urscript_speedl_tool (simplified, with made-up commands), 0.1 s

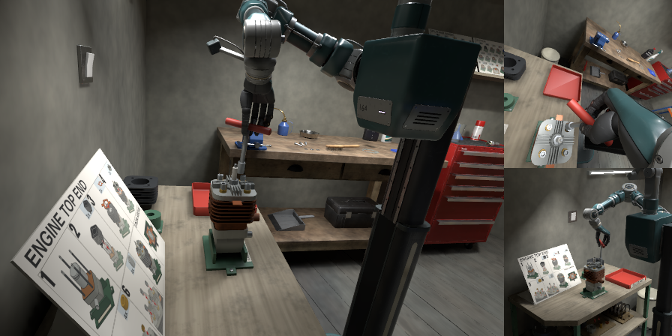R 1 129 714, -6 100 -7, 15 8 98, 4, tips 16 35 124, 21 54 125, 4 55 125, -13 50 122, -28 51 109. Base. Camera 1265, 4 30 95, 99 -12 0

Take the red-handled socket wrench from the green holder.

speedl(in_tool([0.000, 0.000, 0.000, 0.00, 0.00, 0.00]), a=5)
rq_move(255)
set_thumb([0.000, 0.000, 0.000])
set_index([0.000, 0.000, 0.000])
set_middle([0.000, 0.000, 0.000])
set_ring([0.000, 0.000, 0.000])
set_little([0.000, 0.000, 0.000])
set_base([0.000, 0.000, 0.00])
